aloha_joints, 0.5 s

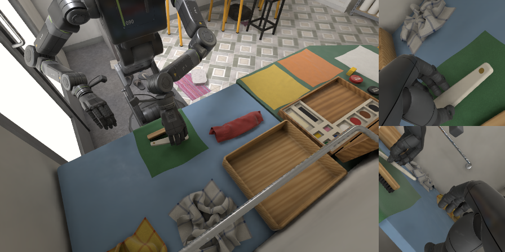R joints -31 45 11 134 13 -25 20, 393 -305 82, 62 0 -79, 75 31 59, 60, tips 15 9 124, 21 84 126, 4 85 125, -13 85 122, -27 83 111. L joints 68 -4 -74 66 28 -75 61, 566 -119 45, 0 0 -100, -99 13 0, 23, tips 16 -27 124, 22 -65 126, 4 -65 124, -12 -61 121, -28 -62 109. Torso joints 266. Base. Camera 926 -244 663, -50 28 -82, 52 85 -2
[1.183, -0.075, -1.293, 1.155, 0.480, -1.313, 1.063, 0.24, 0.016, -0.027, 0.124, 0.022, -0.065, 0.126, 0.004, -0.065, 0.124, -0.012, -0.061, 0.121, -0.028, -0.062, 0.109, -0.538, 0.789, 0.196, 2.347, 0.233, -0.433, 0.344, 0.63, 0.015, 0.009, 0.124, 0.021, 0.084, 0.126, 0.004, 0.085, 0.125, -0.013, 0.085, 0.122, -0.027, 0.083, 0.111, 0.266, 0.000, 0.000, 0.000]

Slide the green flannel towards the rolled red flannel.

[1.183, -0.073, -1.304, 1.151, 0.482, -1.307, 1.073, 0.09, 0.018, -0.041, 0.121, 0.020, -0.054, 0.123, 0.004, -0.063, 0.124, -0.012, -0.060, 0.121, -0.028, -0.062, 0.110, -0.535, 0.790, 0.193, 2.345, 0.233, -0.434, 0.344, 0.63, 0.015, 0.009, 0.124, 0.021, 0.084, 0.126, 0.004, 0.085, 0.125, -0.013, 0.085, 0.122, -0.027, 0.087, 0.109, 0.266, 0.000, 0.000, 0.000]
